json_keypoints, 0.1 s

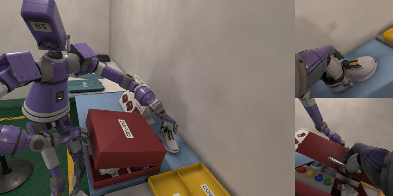R 337 -74 166, 20 69 -70, 42 58 70, 4, tips 15 37 124, 24 57 125, 7 57 125, -10 40 66. L 635 359 86, 11 -8 -99, -62 -78 0, 85, tips 15 4 125, 21 -95 127, 4 -98 125, -13 -99 122. Base. Camera 961 -596 806, -43 79 -44, 85 52 10
{"right": {"points": [312.2, -156.8, 249.2, 331.4, -81.3, 157.1, 341.7, -67.2, 174.2], "thumb": [15.1, 37.2, 124.1], "index": [24.1, 56.6, 125.5], "middle": [6.7, 56.7, 125.5], "ring": [-10.0, 39.9, 66.2]}, "left": {"points": [622.4, 369.1, 205.4, 602.3, 317.7, 86.5, 667.7, 400.2, 86.4], "thumb": [15.0, 3.7, 124.6], "index": [20.7, -95.2, 127.2], "middle": [4.0, -97.9, 125.4], "ring": [-12.5, -99.1, 121.7]}, "base": [0.0, 0.0, 0.000]}

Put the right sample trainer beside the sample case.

{"right": {"points": [312.0, -156.9, 250.0, 332.0, -80.3, 159.2, 340.7, -68.3, 173.7], "thumb": [16.1, 41.3, 122.8], "index": [24.1, 56.7, 125.5], "ring": [-10.0, 39.9, 66.3]}, "left": {"points": [622.6, 369.0, 184.1, 603.3, 318.7, 65.1, 667.6, 399.1, 65.3], "thumb": [14.9, -0.2, 124.6], "index": [20.7, -104.2, 125.2], "middle": [4.0, -93.0, 125.3], "ring": [-12.5, -94.1, 121.7]}, "base": [-0.1, 0.1, 0.000]}
